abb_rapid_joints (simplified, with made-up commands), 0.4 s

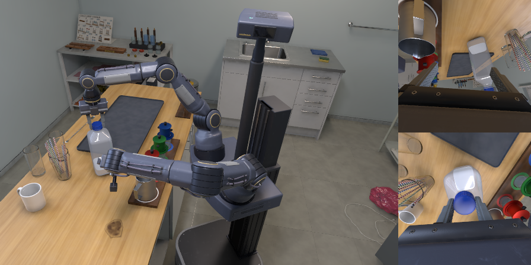R joints -19 40 -35 57 2 85 82, 574 -275 264, -1 0 -100, -100 2 1, 42. L joints 15 52 51 79 -15 57 94, 529 -33 215, -6 -71 -70, 92 -31 23, 110. Torso joints 577. Base. Camera 600 871 992, -35 -75 -57, -92 38 6
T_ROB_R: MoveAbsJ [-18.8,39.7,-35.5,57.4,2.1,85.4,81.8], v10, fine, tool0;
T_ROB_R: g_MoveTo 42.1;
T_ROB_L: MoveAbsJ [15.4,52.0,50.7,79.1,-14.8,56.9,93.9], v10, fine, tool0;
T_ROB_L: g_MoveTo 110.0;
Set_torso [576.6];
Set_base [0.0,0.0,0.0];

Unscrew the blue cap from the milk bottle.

T_ROB_R: MoveAbsJ [-19.5,39.9,-36.6,59.5,2.9,83.1,87.1], v30, fine, tool0;
T_ROB_R: g_MoveTo 58.1;
T_ROB_L: MoveAbsJ [8.5,65.0,48.2,72.4,-10.3,45.4,101.0], v300, fine, tool0;
